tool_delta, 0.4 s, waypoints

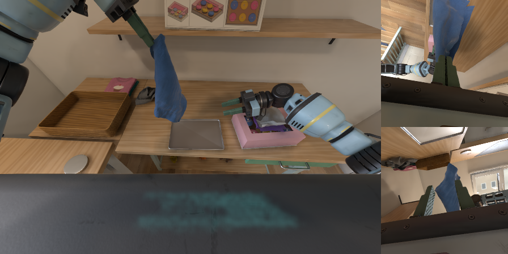R 150 382 399, -94 33 2, -1 1 -100, 40. L -116 133 413, 52 86 -1, 0 1 100, 2. Base. Head 0 52. Camera 572, 0 79 62, 100 0 0

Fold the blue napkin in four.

L500500500500500500498 B500500500 E500500
